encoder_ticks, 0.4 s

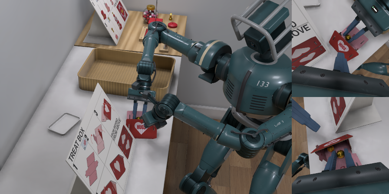R joints 63 96 -66 132 -93 53 5, 389 -312 49, 46 30 -84, 55 -83 1, 25. L joints 81 -9 -73 68 -89 73 -29, 429 -227 88, -12 -56 -82, -98 20 1, 0. Torso joints 256. Base. Camera 1417 641 1134, -61 -55 -57, -69 73 4
2768,3135,1294,3552,990,2653,2100,25,2975,1951,1223,2820,1040,2880,1723,0,256,0,0,2048

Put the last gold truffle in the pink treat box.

2733,3084,1268,3531,909,2620,2140,20,2975,1951,1223,2821,1040,2880,1723,0,256,0,0,2048
